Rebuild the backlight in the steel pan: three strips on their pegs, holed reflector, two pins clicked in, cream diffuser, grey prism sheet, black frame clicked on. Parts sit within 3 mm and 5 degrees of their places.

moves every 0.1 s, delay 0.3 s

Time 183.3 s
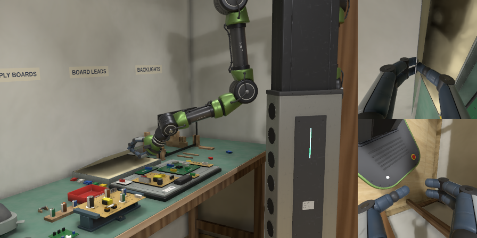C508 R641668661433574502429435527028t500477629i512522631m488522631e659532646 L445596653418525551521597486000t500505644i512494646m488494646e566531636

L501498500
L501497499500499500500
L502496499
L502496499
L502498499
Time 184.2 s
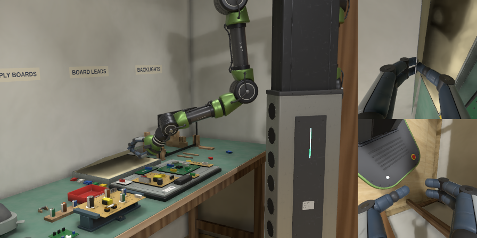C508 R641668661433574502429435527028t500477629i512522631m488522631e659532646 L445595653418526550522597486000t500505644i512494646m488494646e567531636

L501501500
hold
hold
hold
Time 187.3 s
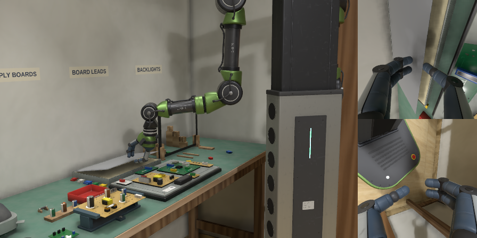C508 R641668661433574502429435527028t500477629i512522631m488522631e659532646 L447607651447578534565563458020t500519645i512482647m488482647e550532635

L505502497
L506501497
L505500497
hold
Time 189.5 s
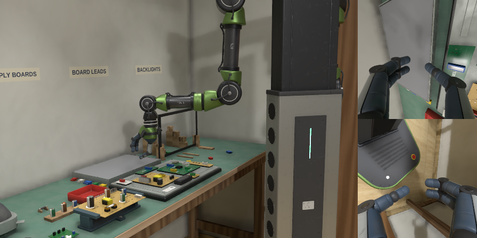C508 R641668661433574502429435527028t500477629i512522631m488522631e659532646 L453594656456582536556556439030t500524645i512477647m488477647e554532634

L524442544490542507500
L524445545490541507500
L524449545490541507500
L524452545490541507500
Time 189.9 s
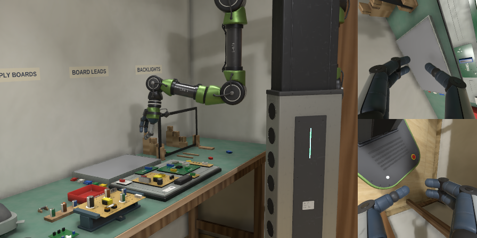C508 R641668661433574502429435527028t500477629i512522631m488522631e659532646 L461575669467584543520551416030t500524645i512477647m488477647e556532633

L524457545490541507500
L524462545490542507500
L524467545490542507500
L524472545490542507500
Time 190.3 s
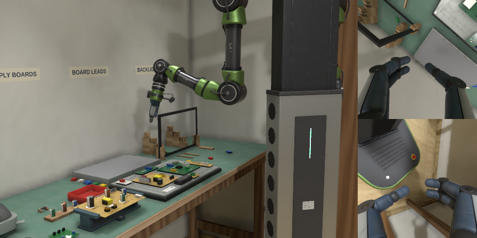C508 R641668661433574502429435527028t500477629i512522631m488522631e659532646 L468559684481587545477540411030t500524645i512477647m488477647e553532634

L524477545490541507500
L525482546490541507500
L525487546490541507500
L525492546489541507500
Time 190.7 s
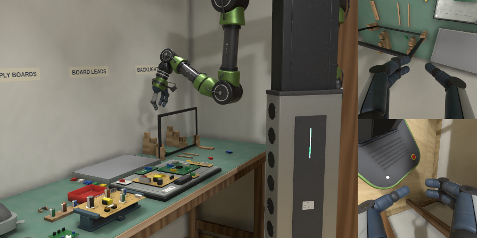C508 R641668661433574502429435527028t500477629i512522631m488522631e659532646 L477548700495592539433526431030t500524645i512477647m488477647e548532639

L525497545490541507500
L525500545490541507500
L525505545490541507500
L525507546490541507500
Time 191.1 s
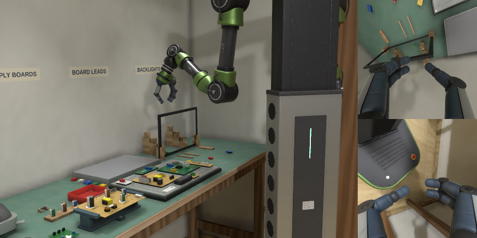C508 R641668661433574502429435527028t500477629i512522631m488522631e659532646 L484545713502596529410514460030t500524645i512477647m488477647e545531645

L525511546490541507500
L525513545490541507500
L524516544490540506500
L522517541491537506500
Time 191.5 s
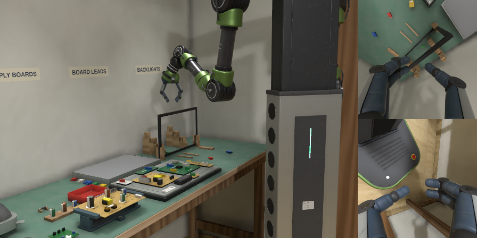C508 R641668661433574502429435527028t500477629i512522631m488522631e659532646 L491547727505599516400505502030t500524645i512477647m488477647e544530652

L514518534494529505500
L506518526496520503500
L499515517498511502500
L496511510
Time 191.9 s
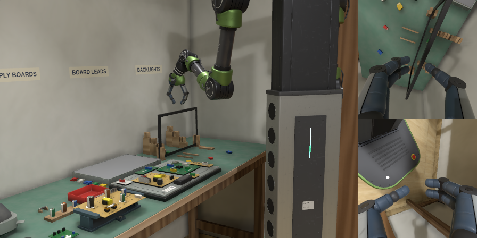C508 R641668662433574502429435527028t500477629i512522631m488522631e659532646 L498552741502600503410501543030t500524645i512477647m488477647e543528658

hold
hold
hold
hold
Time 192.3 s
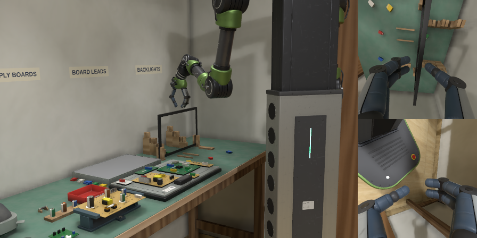C508 R641668662433574502429435527028t500477629i512522631m488522631e659532646 L498557747500600499416501555030t500524645i512477647m488477647e543528661

hold
L500503500
L500506500
L500511501
L500514500501501500500
L501515500
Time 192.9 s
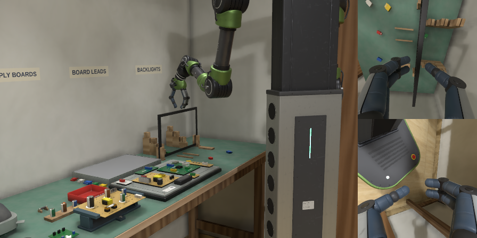C508 R641668661433574502429435527028t500477629i512522631m488522631e659532646 L498558747500600500416500555030t500524645i512477647m488477647e543528661

L501514500
L501511499
L500508499
L500504499
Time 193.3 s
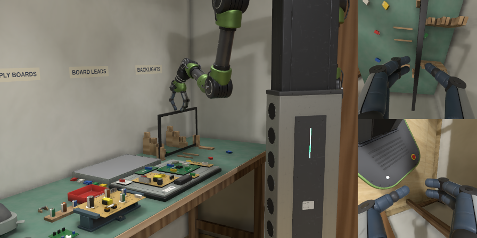C508 R641668662433574502429435527028t500477629i512522631m488522631e659532646 L498562747500600500417500555030t500524645i512477647m488477647e543528659

hold
hold
hold
Lt500495500i500505500m500505500
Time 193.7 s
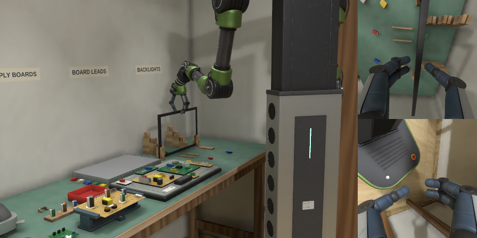C508 R641668661433574502429435527028t500477629i512522631m488522631e659532646 L498565747500600500417500556030t500524645i512477647m488477647e543528659

hold
Li500505500m500505500
Lt500495500i500505500m500506500
Lt500495500i500505500m500505500
Lt500495500i500505500m500506500
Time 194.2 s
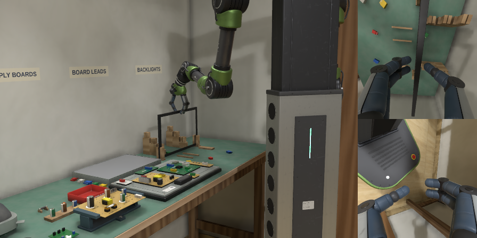C508 R641668661433574502429435527028t500477629i512522631m488522631e659532646 L498565747500600500417500556022t500520645i512481647m488481647e543528659

Lt500495500i500505500m500506500
Lt500495500i500505500m500506500
Lt500495500i500505500m500506500
Lt500501500i500506500m500501500
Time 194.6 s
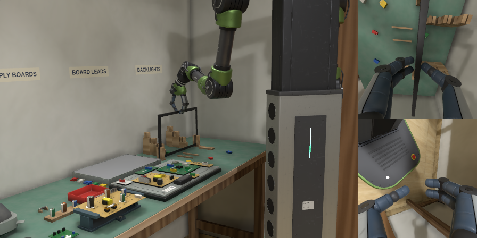C508 R641668661433574502429435527028t500477629i512522631m488522631e659532646 L498565747500600500417500556011t500515645i512486647m488487647e543528659

Lt500494498i500505498m500505498
Lt500482491i500513494m500514493
Lt500471483i500520489m500521489
Lt500471482i500522488m500523488
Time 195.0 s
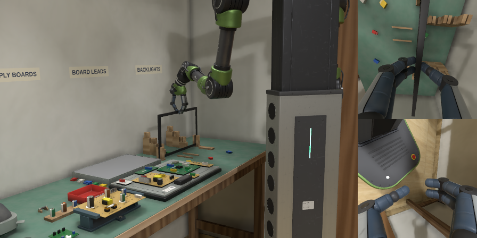C508 R641668661433574502429435527028t500477629i512522631m488522631e659532646 L498565747500600500417500556006t500513646i512491647m488490647e543528659

hold
hold
L500495499
L501490499
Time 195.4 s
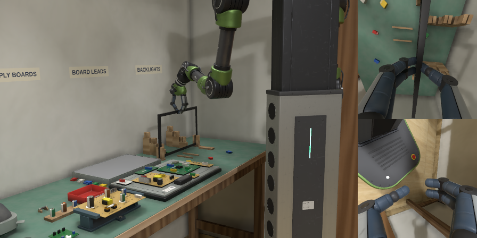C508 R641668662433574502429435527028t500477629i512522631m488522631e659532646 L498565747501600500417501556000t500510644i512493645m488493645e543528659

L502481498
L504473497501499502500
L508466494
L514462490
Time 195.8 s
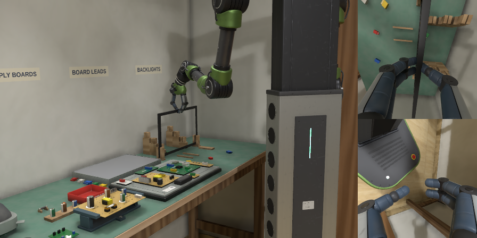C508 R641668661433574502429435527028t500477629i512522631m488522631e659532646 L498563747501600500417501556000t500510644i512493645m488493645e543528660

L521459485500500501500
L526456481
L529454477501498499500
L528454473502496497500i500517491
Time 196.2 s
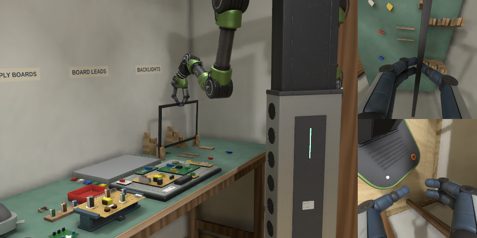C508 R641668661433574502429435527028t500477629i512522631m488522631e659532646 L502552745500600500416500555000t500509644i512494645m488494645e544528660

L521459466505490492500t500476485i500519490
L512466459508483487500
L502474453511477482500
L495480448513474479500
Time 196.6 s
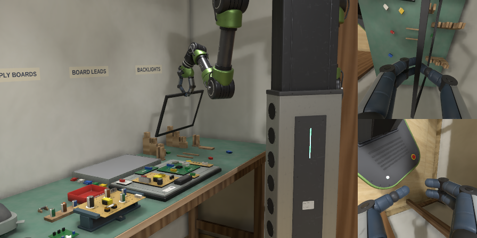C508 R641668661433574502429435527028t500477629i512522631m488522631e659532646 L510537736504600504413501550000t500507643i512494645m488494645e545529658

L491485444514472477500
L489488442515472476500
L487492440515471475500
L486496439515471474500
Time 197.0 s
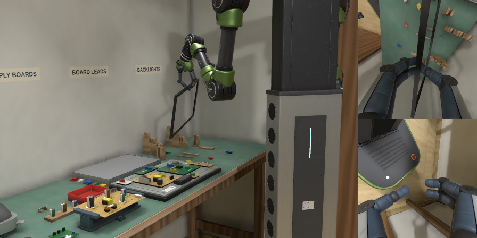C508 R641668661433574502429435527028t500477629i512522631m488522631e659532646 L510531723520596519405514529000t500507643i512494645m488494645e545531649

L485501440515470474500
L485506442515470475500
L484510446514469476500
L483513450512468476500
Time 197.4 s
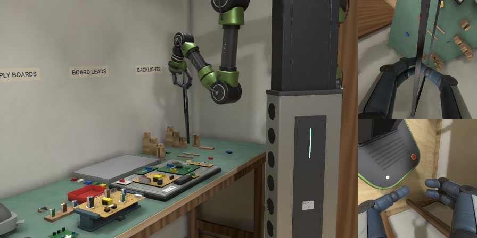C508 R641668661433574502429435527028t500477629i512522631m488522631e659532646 L506529705536583544408538503000t500507643i512494645m488494645e551532636

L482515454511467477500
L481517456510466478500
L477518457508466479500
L474520458506466480500
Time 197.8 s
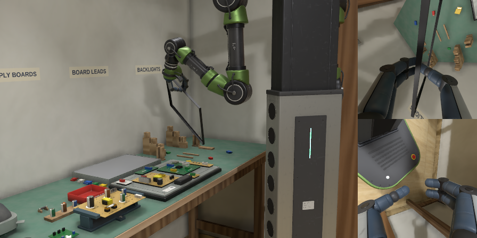C508 R641668661433574502429435527028t500477629i512522631m488522631e659532646 L500532689536565567424562481000t500507643i512494645m488494645e562531631

L468522457505465480500
L463524456504465481500
L460525457504464481500
L460525459505464482500
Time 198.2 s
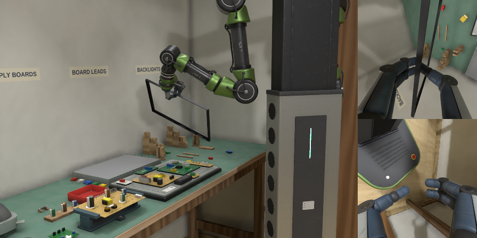C508 R641668661433574502429435527028t500477629i512522631m488522631e659532646 L492538676521552583451579463000t500507643i512494645m488494645e568531634

L463527462508463483500t500476486i500520489
L466528465510463485500
L469530468513463487500
L471531472515464489500
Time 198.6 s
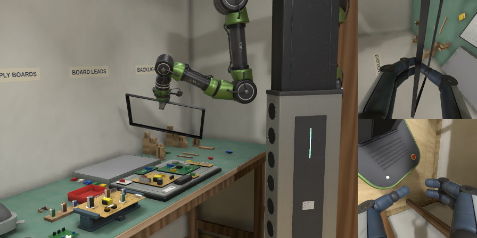C508 R641668661433574502429435527028t500477629i512522631m488522631e659532646 L479546664496544589485588456000t500507643i512494645m488494645e565531637

L472534476517465492500
L471537480518465495500
L469540485519466499500
L467542489518467503500
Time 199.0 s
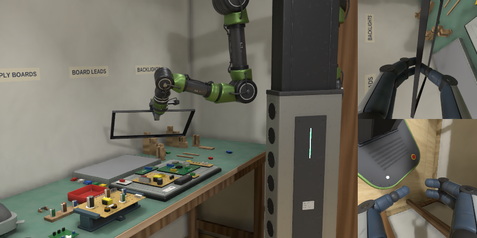C508 R641668661433574502429435527028t500477629i512522631m488522631e659532646 L468556654466533588512594469000t500507643i512494645m488494645e566531639

L466543495516470508500
L467543500512472512500
L470542505507476514500
L474539507502479514500
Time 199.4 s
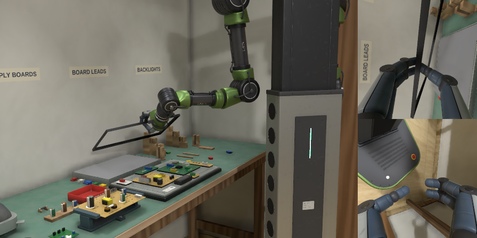C508 R641668661433574502429435527028t500477629i512522631m488522631e659532646 L457568650437515576517598495000t500507643i512494645m488494645e569530641

L480532508499484512500t500477487m500521488
L486524506498488509500
L492515504
hold
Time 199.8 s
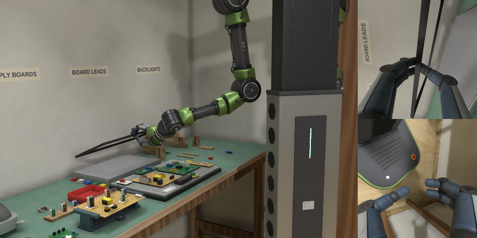C508 R641668661433574502429435527028t500477629i512522631m488522631e659532646 L448580651419501559503600503000t500507643i512494645m488494645e569530639

hold
hold
hold
L500503501499500500500
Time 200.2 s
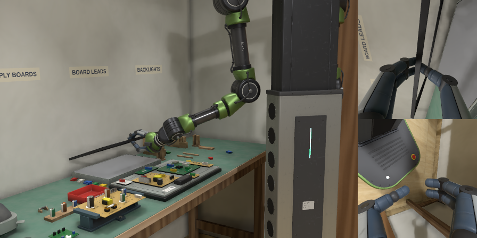C508 R641668661433574502429435527028t500477629i512522631m488522631e659532646 L445584652416498554499600502000t500507643i512494645m488494645e569531638

L500508501
L500516501499500499500
L500521500498499498500
L500523500498499498500
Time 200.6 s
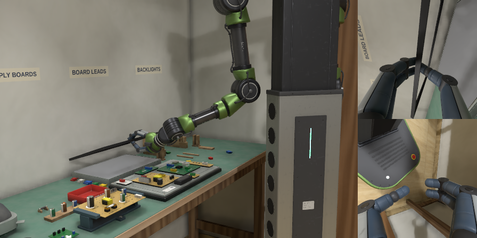C508 R641668661433574502429435527028t500477629i512522631m488522631e659532646 L445585652416498554499600501000t500507643i512494645m488494645e569531638

L501522500498499498500
L501519500
L501515500
L501510500
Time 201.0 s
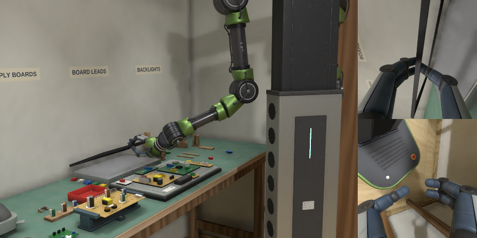C508 R641668661433574502429435527028t500477629i512522631m488522631e659532646 L445592653415501553501600499000t500507643i512494645m488494645e566531637

L501507500
hold
hold
hold
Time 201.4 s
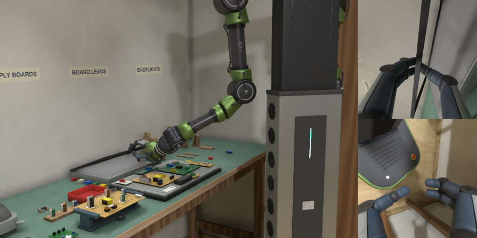C508 R641668661433574502429435527028t500477629i512522631m488522631e659532646 L446596653415502553501600499000t500507643i512494645m488494645e564531637

hold
L500496499500500499500
L500492499
L500486499
L500481499501500499500
